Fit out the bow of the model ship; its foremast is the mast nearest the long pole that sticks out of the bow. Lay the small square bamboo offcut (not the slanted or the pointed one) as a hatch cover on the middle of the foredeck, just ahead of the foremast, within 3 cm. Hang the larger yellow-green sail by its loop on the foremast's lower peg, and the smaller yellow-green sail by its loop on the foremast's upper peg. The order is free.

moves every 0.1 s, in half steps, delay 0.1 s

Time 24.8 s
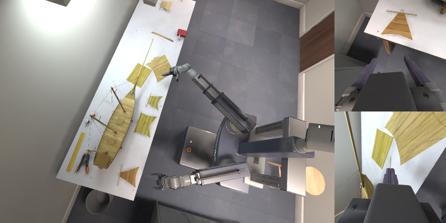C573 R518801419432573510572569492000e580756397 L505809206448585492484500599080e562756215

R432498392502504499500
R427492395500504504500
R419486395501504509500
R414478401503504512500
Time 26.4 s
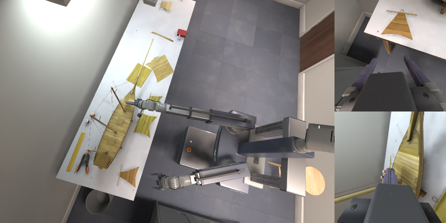C573 R448790351420555526554583492000e523756331 L504809206448585492484500599080e562756215

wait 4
R501498502
hold
R501498502
hold
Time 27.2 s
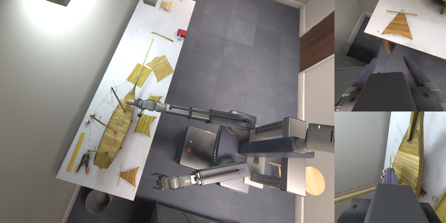C573 R448790351420554526554584492000e523756331 L504809206448585492484500599080e562756215

hold
R499512503497500492500
R499526506495500484500
R497534507493500481500
R498534504493500481500
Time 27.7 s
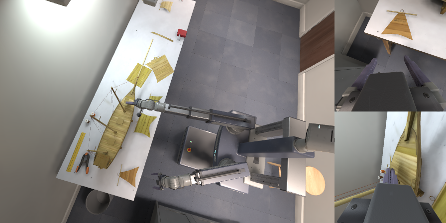C573 R448793352424560525560580490000e521756332 L504809206448585492484500599080e562756215

R498526504495500484500
R498518501497500488516
hold
hold
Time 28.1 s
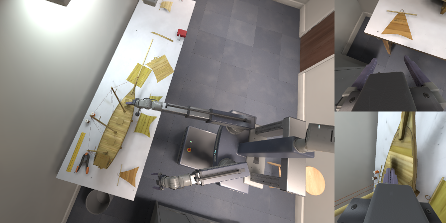C573 R448799352430568523567573487000e516756334 L504809206448585492484500599080e562756215

R501498502
hold
hold
hold
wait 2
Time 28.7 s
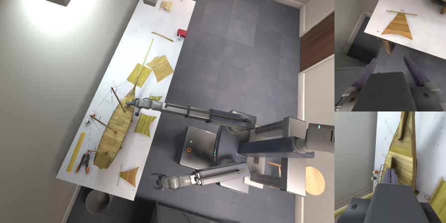C573 R448799353431568523567573487006e516756334 L504809206448585492484500599080e562756215

hold
R502498499
R511502495499500498500
R521506492498500497500
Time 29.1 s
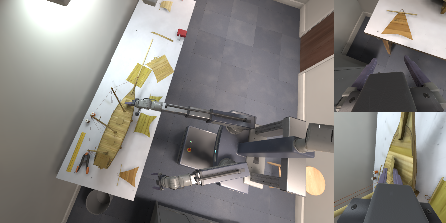C573 R448799353431568523567573487016e516756334 L504809206448585492484500599080e562756215

R527506490498500494500
R528502492499500498500
R530486491503500508500
R531466490506500520500
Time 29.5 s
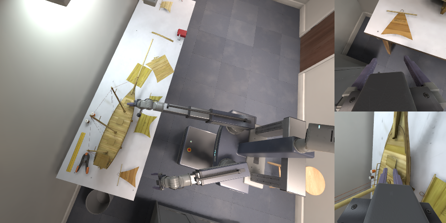C573 R452800351432570522569571487016e519756333 L504809206448585492484500599080e562756215

R544448484510500527500
R557442481509500530500
R563456479508500524500
R558474483
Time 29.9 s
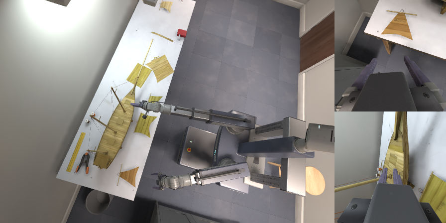C573 R461792348422557526557582491016e534756328 L504809206448585492484500599080e562756215

R537490491503500505500
R515496498501500502500
R500498500
hold
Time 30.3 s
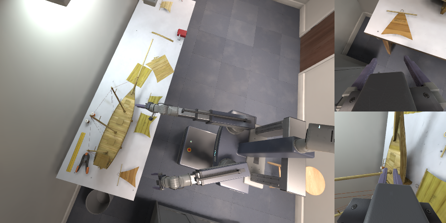C573 R469789346419552527552585492016e544756326 L505809206448585492484500599080e562756215

hold
hold
R500512486514484489504
R499524472527468478500
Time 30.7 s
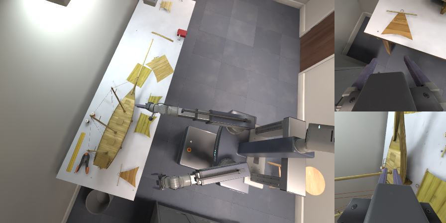C573 R468789345419552527553585493016e544756326 L504809206448585492484500599080e562756215

R497530462534458471500
R497530462534454471500
R496530460533454474500
R495528463532452475500
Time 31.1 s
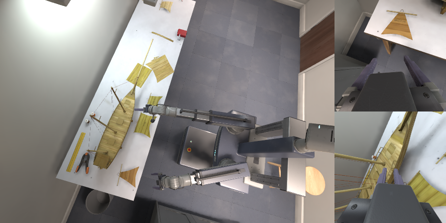C573 R468795338423562517564571529020e541756325 L504809206448585492484500599080e562756215

R494528461531450478500
R495526463529450479500
R494524461528450480500
R494524461529448482500
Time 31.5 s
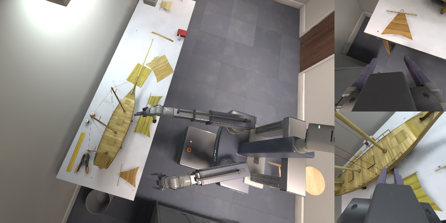C573 R467800330430571506557552563020e536756324 L504809206448585492484500599080e562756215

R494522464527446483500
R494520464526446486500
R495518463523446488500
R495518463523444488500
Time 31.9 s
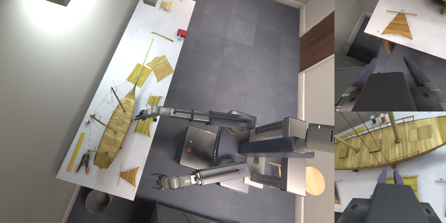C573 R465805322438578495533532588020e530756323 L504809206448585492484500599080e562756215

R495516463521442489500
R494516464522440491500
R495514465521442492500
R496514467519442493500
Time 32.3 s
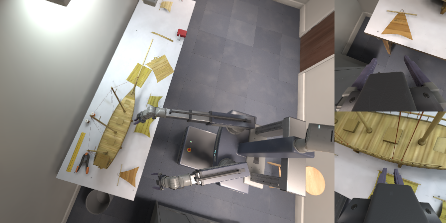C573 R464808315448584484497517599020e523756323 L504809206448585492484500599080e562756215

R496512467516440495500
R496510467514440496500
R497508469512442497500
R498508471512440497500
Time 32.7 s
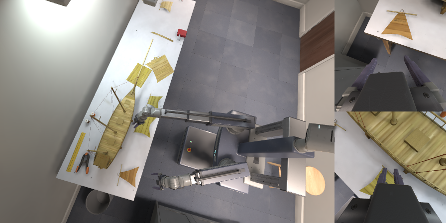C573 R464811308460588475458507590020e515756322 L504809206448585492484500599080e562756215

R496506472511438498500
R497506473509438499500
R497504473507438500500
R497502476507440500500
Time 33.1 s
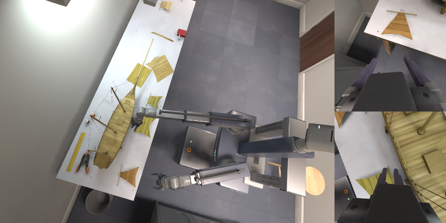C573 R463813302474590466424502565020e506756322 L504809206448585492484500599080e562756215

R498500478504440500500
R498500482503446501500
R498498489501464502500
hold
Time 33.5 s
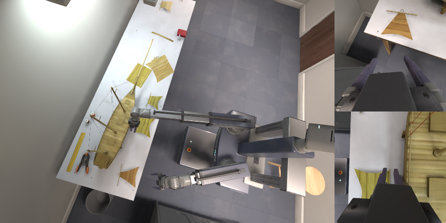C573 R462813298487591461405500531020e496756321 L504809206448585492484500599080e562756215

hold
hold
R502502499 L500502500
R502516499e500518500 L500516500e500518500
R500534500e499534498 L502534499e500534500
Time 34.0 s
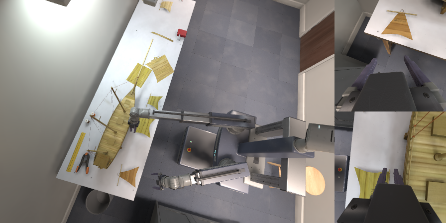C573 R462813298488591461404500528020e495756321 L504809206448585492484500599080e562756215

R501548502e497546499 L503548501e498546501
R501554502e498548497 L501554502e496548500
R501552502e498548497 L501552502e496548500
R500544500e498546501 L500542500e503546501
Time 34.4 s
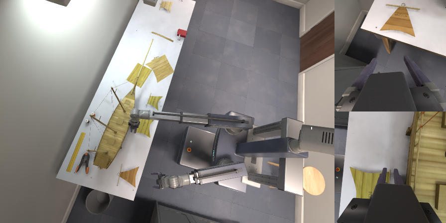C573 R462822298488592461404500528020e495764320 L505818206448585492484500599080e562764215

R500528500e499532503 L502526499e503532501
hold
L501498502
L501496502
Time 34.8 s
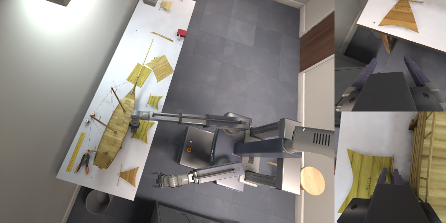C573 R462828298488591461404500528020e495771321 L504824206447585492484500599080e562771215

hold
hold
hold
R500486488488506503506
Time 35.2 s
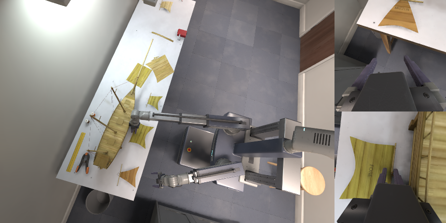C573 R462828298488591461404500528020e495771321 L505824206448585492484500599080e562771215

R496476472478510507500
R490478447481508507500
R479486426490502504500
R474496417498500501500
